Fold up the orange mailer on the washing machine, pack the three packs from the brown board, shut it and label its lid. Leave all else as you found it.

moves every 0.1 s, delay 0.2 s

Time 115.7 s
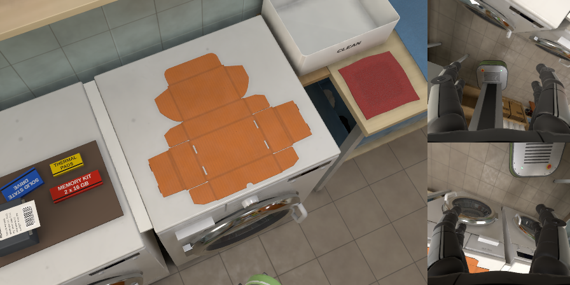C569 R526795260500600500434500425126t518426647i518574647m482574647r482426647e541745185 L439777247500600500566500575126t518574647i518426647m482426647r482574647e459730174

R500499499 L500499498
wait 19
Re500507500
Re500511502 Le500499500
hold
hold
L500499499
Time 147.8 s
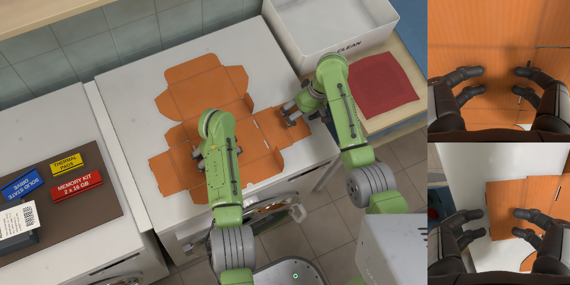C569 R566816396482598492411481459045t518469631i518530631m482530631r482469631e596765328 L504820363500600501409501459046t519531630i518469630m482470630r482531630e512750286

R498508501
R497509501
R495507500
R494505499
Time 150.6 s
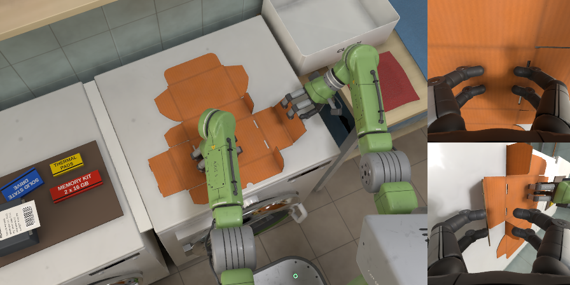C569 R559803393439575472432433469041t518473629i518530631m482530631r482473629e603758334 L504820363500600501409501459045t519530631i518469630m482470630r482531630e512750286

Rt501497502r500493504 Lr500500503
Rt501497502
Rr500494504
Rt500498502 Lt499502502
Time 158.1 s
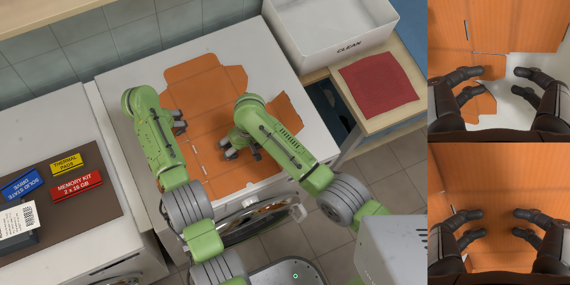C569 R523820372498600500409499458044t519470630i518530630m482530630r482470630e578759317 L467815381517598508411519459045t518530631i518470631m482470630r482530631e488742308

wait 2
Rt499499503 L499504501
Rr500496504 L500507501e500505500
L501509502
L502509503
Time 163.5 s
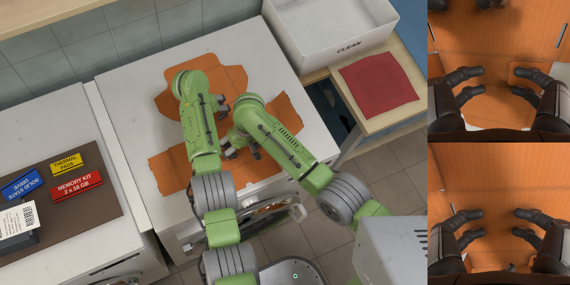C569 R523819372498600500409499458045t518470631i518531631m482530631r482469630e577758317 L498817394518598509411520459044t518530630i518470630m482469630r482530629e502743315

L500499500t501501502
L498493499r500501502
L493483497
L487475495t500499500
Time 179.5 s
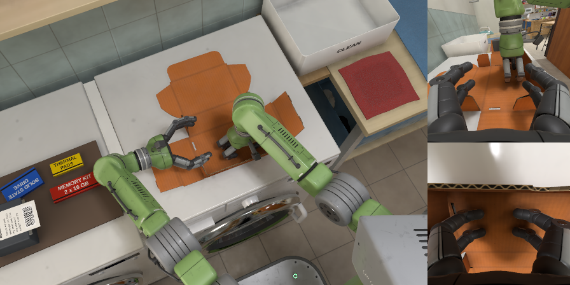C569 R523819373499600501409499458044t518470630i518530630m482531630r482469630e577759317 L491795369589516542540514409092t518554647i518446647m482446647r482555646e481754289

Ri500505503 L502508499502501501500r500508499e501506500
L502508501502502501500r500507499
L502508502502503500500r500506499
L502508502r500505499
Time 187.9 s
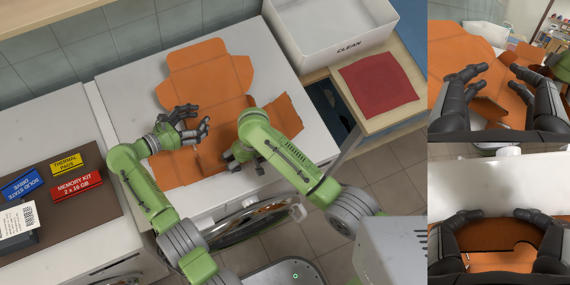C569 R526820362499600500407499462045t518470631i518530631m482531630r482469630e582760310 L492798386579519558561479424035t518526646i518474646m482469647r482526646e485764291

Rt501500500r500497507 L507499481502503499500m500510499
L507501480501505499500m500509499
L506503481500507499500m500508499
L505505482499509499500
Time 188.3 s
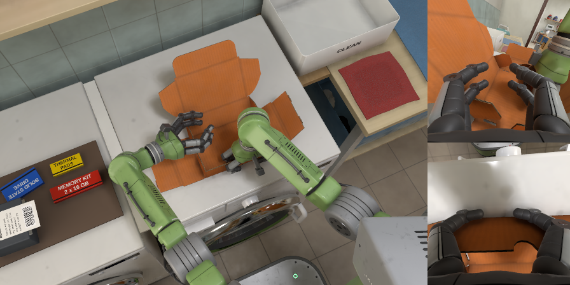C569 R526820362499600500407499462045t519470631i518530631m482531630r482469630e582760310 L495795378581517556559482421035t518526646i518474646m482474647r482526646e489768284

L503506484499509499500
L502506487499509499500m500503499
L502506490499508499500
L502506491499507499500m500501500
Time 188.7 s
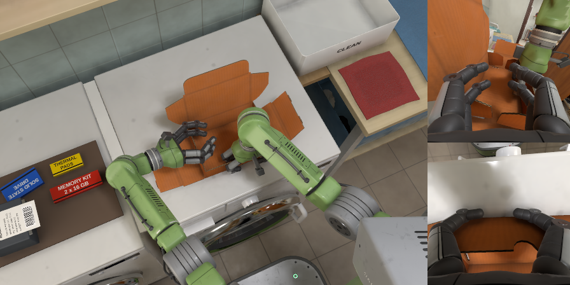C569 R526820362499600500407499462045t519470631i518530631m482531630r482469630e582760310 L497796370587516547549482415035t518526646i518474646m482478646r482526646e489768282

Rr500496507 L502507493501505500500m500500501
Rt499500500 L501507496503504501500m500499500
L500508499506503502500m500499500
L499508500509503503500m500498500
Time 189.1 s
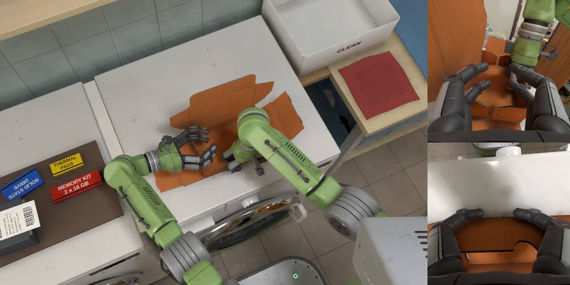C569 R526820362499600500407499462045t519470631i518530631m482531630r482469630e582760310 L498797366591516539542485410035t518526646i518474646m482477646r482526646e487767284

L500509500509503504500
L500508501507502503500m500496500
L501507502503501501500m500496500
Rr500495507 Lm500496500
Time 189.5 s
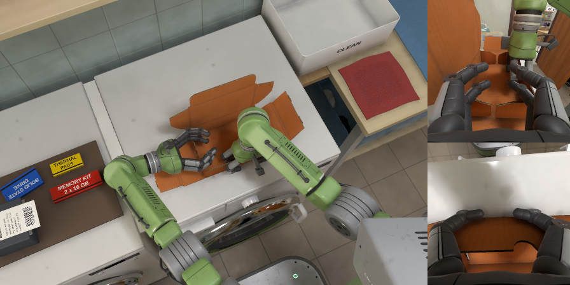C569 R526819362499600500407499462045t518470631i518530631m482531630r482469630e582760310 L498799366591516538538499408035t518526646i518474646m482477646r482526646e486767285

L501507501m500497501
hold
hold
R501510498t500497502i500504503m500506506r500490510 Lr500499500
R502503498t500496503i500504504m500507507r500488511
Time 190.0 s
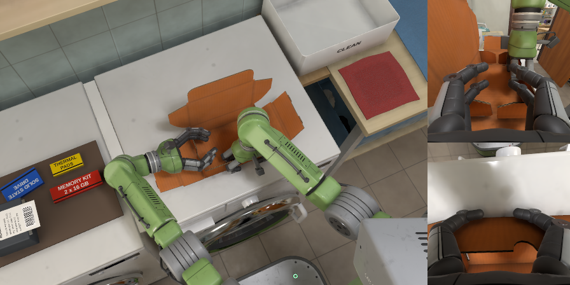C569 R526819362499600499407499462045t518470631i518530631m482531630r482469630e582760310 L498799366591517538538501408035t518526646i518474646m482473647r482526646e487767285

R502492498m500509507r500487511
R502481499i500502502r500487508
R502471500m500501500r500489504
R501465501m500497497r500502496
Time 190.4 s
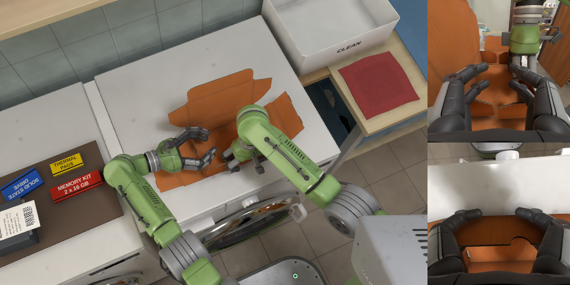C569 R526816361500600497408499462053t518466633i518534634m482538638r482462640e582759310 L498799366591517538538501408035t518526646i518474646m482475647r482527647e487768284

R504465503500500501500t500500501r500507494 Lm500497500
R507465507501500503500t500499501r500507494
R515466515502500507500m500499499 Lr500498500
R523467523503500510500r500502498e516501502 Lm500496500e498499502
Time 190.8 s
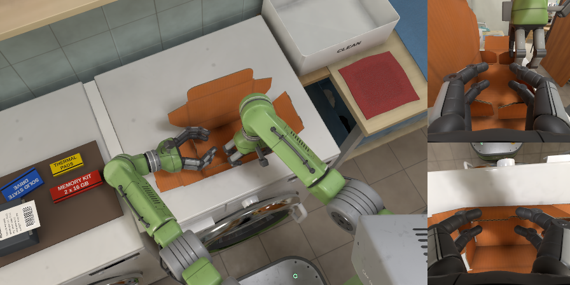C569 R527802362498600497408497462053t518466634i518535635m482535635r482462637e582753311 L498799366591517538538501408035t518526646i518474646m482475647r482527647e487768284

R530470529503499512500e518506504
R535476532503499512500e518504506
R538485534502500510500e517501510 Le498498502
R540492535500500508500e516499513
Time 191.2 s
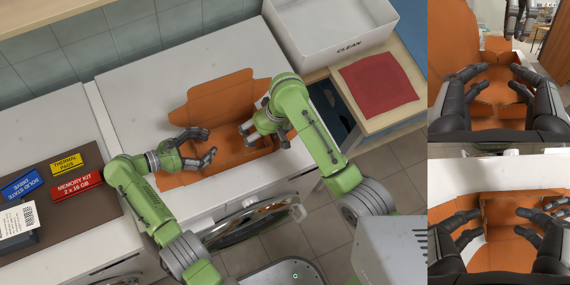C569 R536789372483599501409485461054t518465635i518535635m482535635r482465635e588752312 L498799366591517538538501408035t518526646i518474646m482474646r482526647e487768284

R542497536499499507500e515499516
R542501535500499507500e516499518
R541509531500499509500
R538518527500499511500
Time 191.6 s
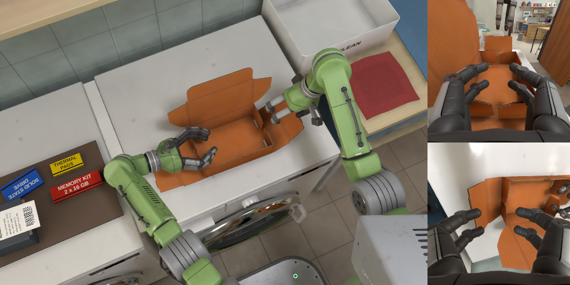C569 R553785387471596501412473460054t518465635i518535635m482535635r482465634e595751317 L498799366591517538538502408035t518526646i518474646m482474646r482526647e487767285

R535529522500498512500 Lm500497501
R530536517500498513500
R523538511500499510500
R516536507500499507500
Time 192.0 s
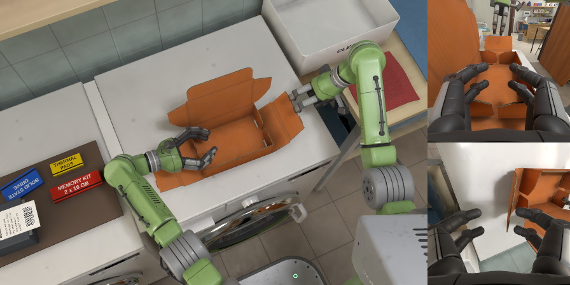C569 R568794398455590499419459458054t518465635i518535635m482535635r482465634e602754323 L498799366591518538538502408035t518526646i518474646m482474647r482526647e487767284

R510528504
R505519502500500502500
R502509501 Lm500498500
R500503500
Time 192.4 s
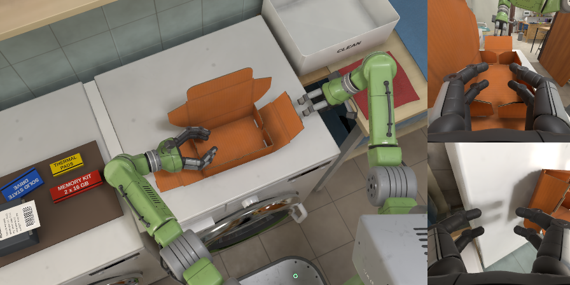C569 R574807401447585497424451457054t518465635i518535635m482535635r482465634e607761326 L498799367591518538538502408035t518526646i518474646m482473647r482526647e487767284

hold
Lm500498500
hold
Lr500499500
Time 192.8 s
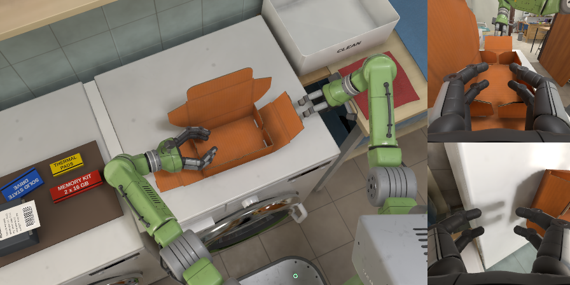C569 R574809401447584497424451458054t518465635i518535635m482535635r482465634e607762326 L498799367591517538538502408035t518526646i518474646m482474647r482526647e487767284

Lm500498500
R500500499
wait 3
R495500499499499503500
R490500497498499506500 L501507497
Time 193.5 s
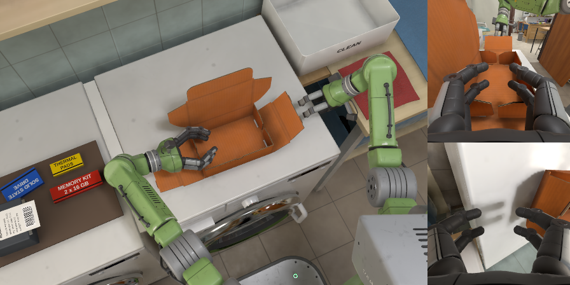C569 R575809400447584498424451458054t518465635i518535635m482535635r482465634e607762325 L498799367591517538538502408035t518526646i518474646m482474647r482526647e487767284

R484499494496498509500 L502507497
R478496492495497512500
R474492490495497513500 L502506497
R472488489495497513500
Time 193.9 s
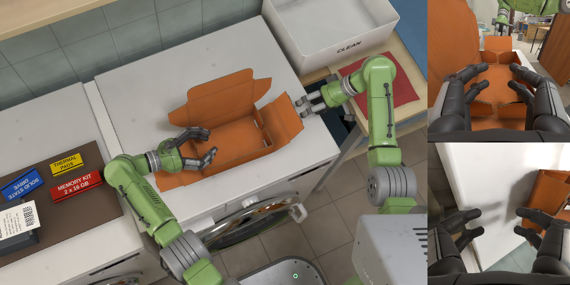C569 R571808399440580494429444458054t518465635i518535635m482535635r482465634e607762326 L498799366591518538538501408035t518526646i518474646m482474647r482526647e487767284

R471487488495497512500
R470487488495497512500
R470490488495498511500
R470491489496498510500 Lm500499500
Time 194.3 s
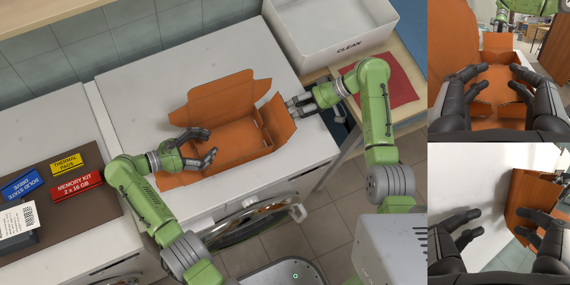C569 R559804394428567486442429460054t518465635i518535635m482535635r482465634e606761326 L498799366591517538538501408035t518526646i518474646m482473647r482526647e487767284

R471494489497498507500
R474496489498499505500 Lr500500501
R477499491499500504500 Lr500500501
R480501492i500501500 Lr500499500
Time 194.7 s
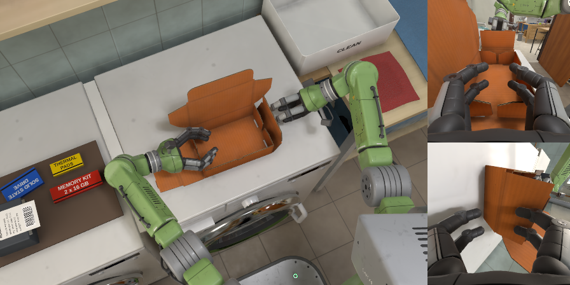C569 R547800389420556479453420463054t518465635i518535635m482535635r482465634e604761326 L498799366591517538538501408035t518526646i518474646m482473647r482526647e487767284

R483503493 Lm500500501r500499499
R485504493501500498500 L501507498
R488504495502501494500
R491504496504503489500
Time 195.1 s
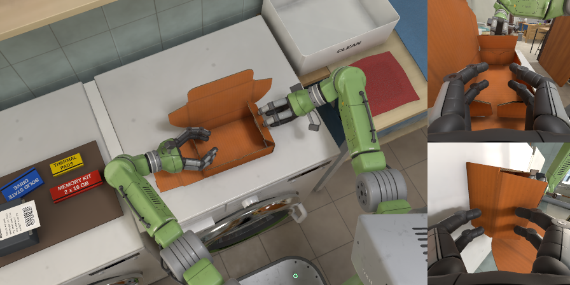C569 R538800386418553479456418463053t518465635i518534634m482535635r482465634e601763323 L498799366591517538538501408035t518526646i518474646m482473647r482526647e487767284

R493505497506504485500i500502501
R494504498507504483500i500502501 Lm500500499
R495505498507504482500i500502501
R495506498507504482500
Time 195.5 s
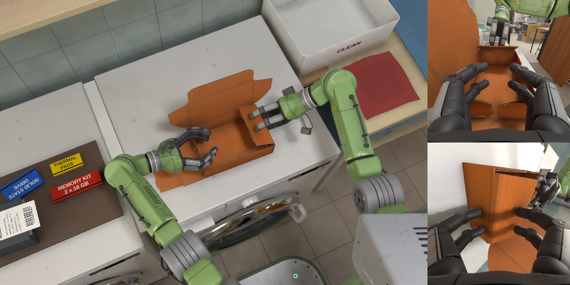C569 R535802384425565484445427461054t518465635i518534634m482535635r482465634e599763319 L498799366591517538538501408035t518526646i518474646m482474647r482526646e487767284

R496505499507504483500 Lm500499500
R496505499507504484500
R497504499505503487500i500500501
R497503499504502491500 Lm500498500
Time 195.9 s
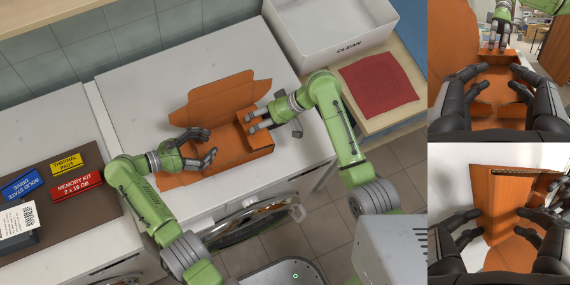C569 R533804384443582495427447458055t518465635i518536634m482535635r482465634e596763316 L498799366591517538538501408035t518526646i518474646m482475646r482526646e487767284

R499502500502501495500
Ri500499501
hold
Ri500498500
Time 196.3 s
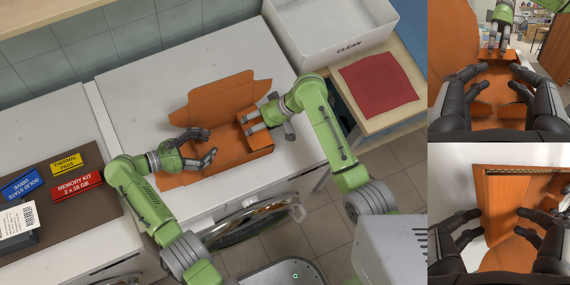C569 R533805384455589502419460458056t518465635i518537635m482535635r482465634e594762314 L498799366591517538538501408035t518526646i518474646m482475646r482526646e487767284

Rt500502497m500498496r500503496
R499502501503501498500t500505496i500499500m500495496r500505496 Lm500498501
R499504501505502496500
R500506501509503492500m500496499r500504499
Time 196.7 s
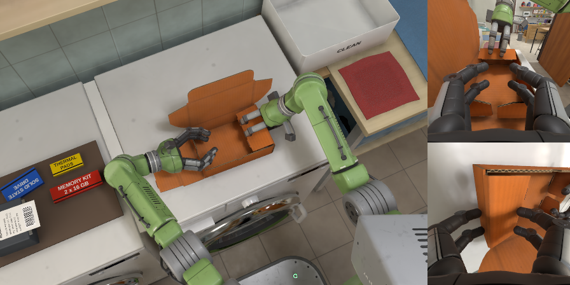C569 R533805384455589502419460458054t518466633i518536635m482533633r482467633e594762314 L498799366591517538538501408035t518526646i518474646m482475646r482526646e487767284

R500508502512504490500m500495499r500505499 Lr500500501
R499509502513505488500t500496503m500495500r500505500
R499509502514506488500m500495500r500505500 Lm500498500
R499509502514505489500m500495500r500499500
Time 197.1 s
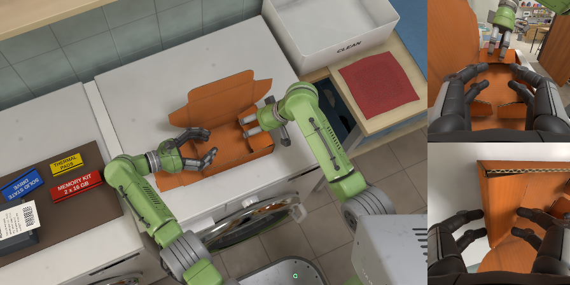C569 R533808385466593517413476457051t518470631i518536635m482528631r482472630e593764311 L498799366591517538538501408035t518526646i518474646m482474647r482526647e487767284

R500509502513504491500m500495500
R500507502510503494500m500495500
R501505503508502497500m500495500 Lr500500499
R501504503506501500500t500504497i500496499m500498499r500503499 Lm500499500
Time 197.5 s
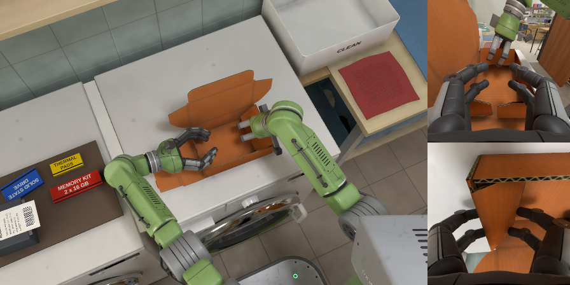C569 R533811387481592536408496461055t518465634i518536635m482522631r482472630e592768306 L498799366591517538538501408035t518526646i518474646m482474647r482526647e487767284

R501503503506500501500t500506497i500492498m500496498r500507498
R501503503505500502500
R501503503505500502500t500503498
R501502504505500502500t500502499i500495499m500495498r500505499
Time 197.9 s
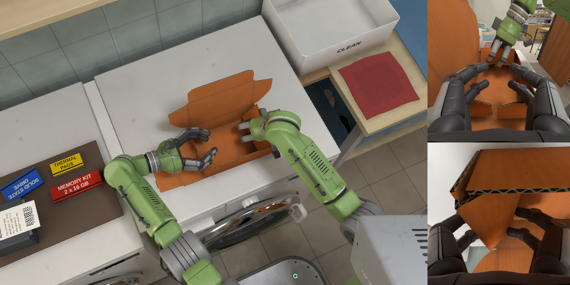C569 R533812388482588544408500462047t518470631i518532634m482520630r482474630e593770303 L498799366591517538538501408035t518526646i518474646m482474647r482526646e487767284

R501502504505500502500t500502499i500495498m500495498r500505499
R502503503505500502500t500505499i500492494m500492498r500508499
R502503503505500502500i500492494m500492498r500507499
R501503502505500502500t500506499i500492495m500491498r500508499
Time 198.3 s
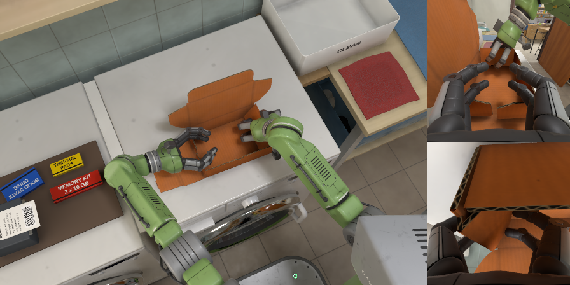C569 R534813389479584550407500462040t518473630i518529633m482517629r482478628e595772300 L498799366591517538538501408035t518526646i518474646m482474647r482526646e487767284

R501503501504500502500t500505499i500495498m500492498r500507499
R501504501503500501500m500492498
R501504501503500501500
R501504501502500501500
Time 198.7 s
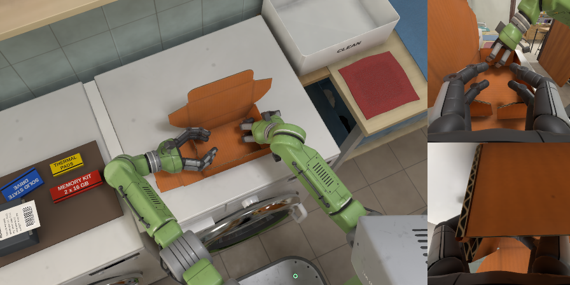C569 R534814390477580556407500462026t518479629i518522628m482514629r482483628e598774297 L498799366591517538538501408035t518526646i518474646m482474647r482526646e487767284

R501505501501500501500
hold
Lr500500501
hold
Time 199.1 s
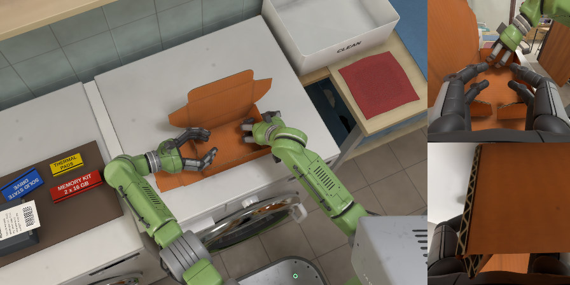C569 R534814390475577558408499462024t518480628i518521628m482514629r482483628e599774296 L498799366591517538538501408035t518526646i518474646m482474647r482526646e487767284

hold
R501504501500500499500t500504498i500493497m500487493r500511495
Rt500507497i500488495m500484491r500515493
R502504501500500500500m500483490
R502503501i500489495m500483490r500516493
R502502500500500500500t500505498i500489494m500482489r500516492
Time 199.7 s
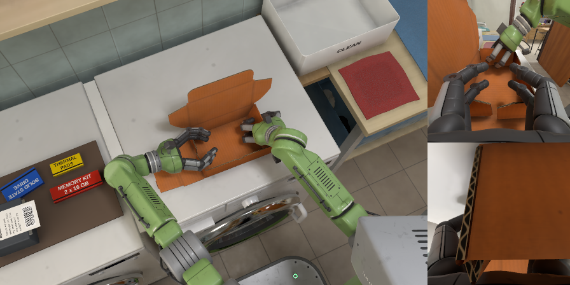C569 R534814390476577559408500462020t518482627i518519627m482513629r482483628e599775296 L498799366591517538538501408035t518526646i518474646m482474647r482526647e487767284

Ri500489494m500482488r500516492
Rm500481488r500516492 Lr500500499
R501501500500500500500t500505498i500488493m500481487r500517491 Lm500499500
Rm500480486r500518491
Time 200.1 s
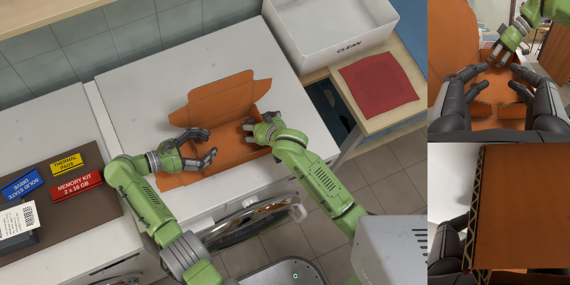C569 R534814390475577559408500462016t518484627i518517627m482512629r482485627e600775295 L498799366591517538538501408035t518526646i518474646m482474647r482526647e487767284

hold
hold
hold
R501502500501500500500i500491494m500482487r500515492
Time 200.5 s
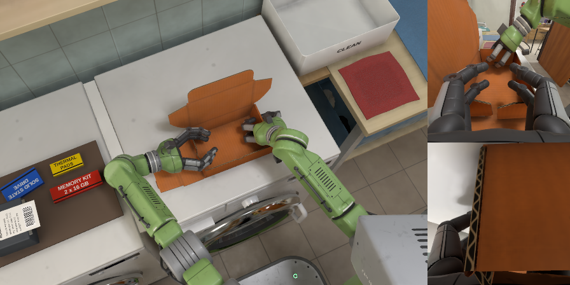C569 R535815391475577559408500462014t518485627i518515627m482511629r482486627e600775295 L498799366591517538538501408035t518526646i518474646m482474646r482526646e487767284

R501502499503500501500t500502499i500493496m500484489r500513494
R501503499505500502500t501500500i500495497m500485490r500511495
R501504499507500503500i500496498m500486491r500510496
R501505499507500503500t500499501i500498499m500487491
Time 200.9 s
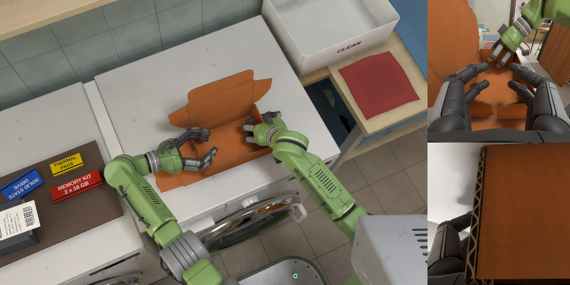C569 R535815391475575561408500462014t518485626i518515627m482511629r482486627e600775294 L498799366591517538538501408035t518526646i518474646m482474646r482526646e487767284

R501507499507500502500i500499499m500489492r500510495
R502510499506500502500 Lr500500501
R502512499506500502500i500501500m500490493r500510494
R502514499i500499500m500491495r500509495
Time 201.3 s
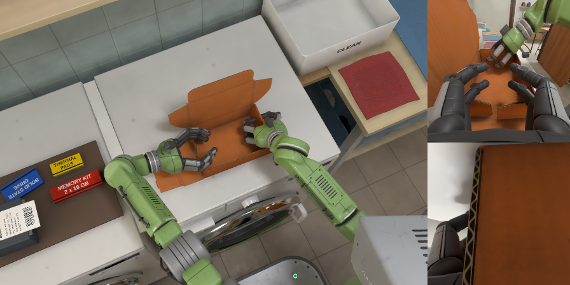C569 R534814391473570566407500462015t518484627i518514626m482510629r482485629e602776292 L498799366591517538538501408035t518526646i518474646m482474646r482526646e487767284

R502517498i500500501m500492495
R502518498506499503500
R503519499r500509495 Lm500499501
R503519499i500500499
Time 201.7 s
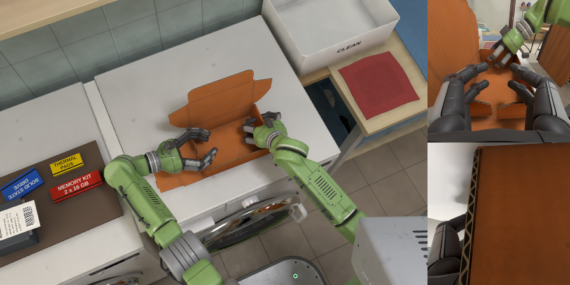C569 R534814391474570567407501463015t518483627i518514626m482508628r482485629e602776292 L498799366591517538538501408035t518526646i518474646m482474647r482526647e487767284

Lr500501500
hold
Lm500501500
hold
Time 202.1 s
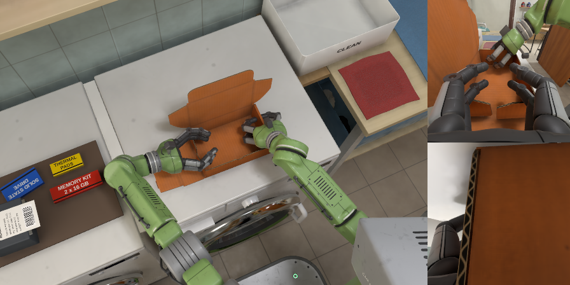C569 R534814391474570567407501463015t518483627i518514626m482507627r482484629e602777292 L498799366591517538538501408035t518526646i518474646m482472647r482525647e487767284

Ri500501501m500496497 Lm500501499
Lm500502499
Lr500501499
Rr500509496
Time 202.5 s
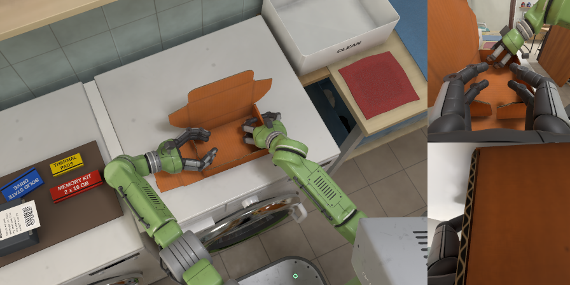C569 R534814391474570567407501464015t518483627i518514626m482506627r482484629e602777292 L498799366591517538538501408035t518526646i518474646m482473647r482526647e487767284

hold
Lr500502500
hold
hold
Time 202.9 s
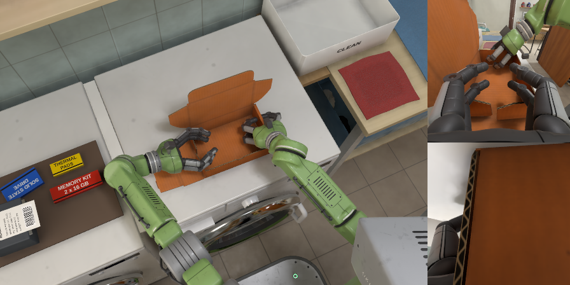C569 R534814391475570567407501464016t518483628i518515626m482506627r482485628e602777292 L498799366591517538538501408035t518526646i518474646m482475646r482525646e487767284

hold
R502518498 Lm500499500r500502501
R502519498
R502521499 Lr500501501
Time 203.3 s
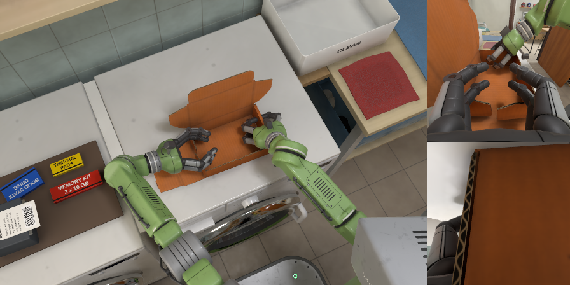C569 R534815391475569568407501464016t518483628i518515626m482506627r482484628e602777292 L498799366591517538538500408035t518526646i518474646m482475646r482526646e487767284

R502522499r500509496
R502523499
R503524499
hold
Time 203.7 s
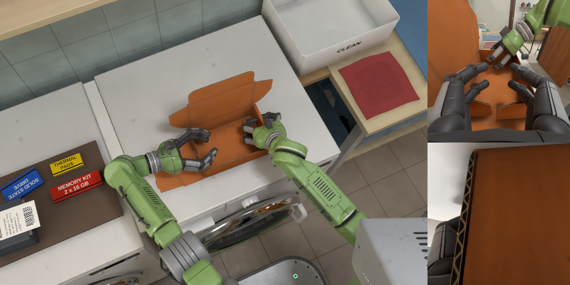C569 R534815391474569568407501464016t518483628i518515626m482506626r482484628e602777292 L498799366591517538538500408035t518526646i518474646m482474646r482526647e487767284

hold
hold
hold
hold
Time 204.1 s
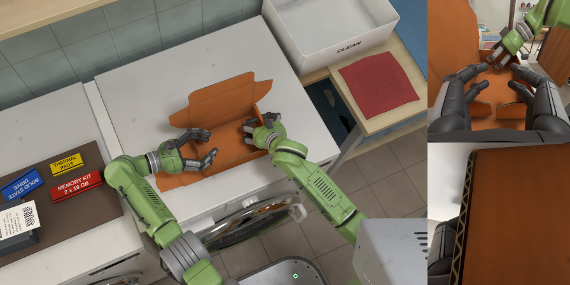C569 R534815391474569568407500464016t518482628i518515626m482505626r482483628e602777292 L498799366591517538538500408035t518526646i518474646m482474646r482526647e487767285

hold
Lm500499501
hold
hold
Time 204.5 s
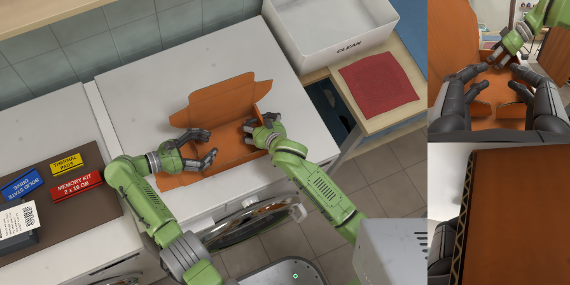C569 R534815391474569568407500464016t518482628i518515626m482505626r482483628e602777292 L498799365591517538538500408035t518526646i518474646m482474646r482526647e487767284

R503524499 Lr500502500
R503525499
R503526499
R503528499
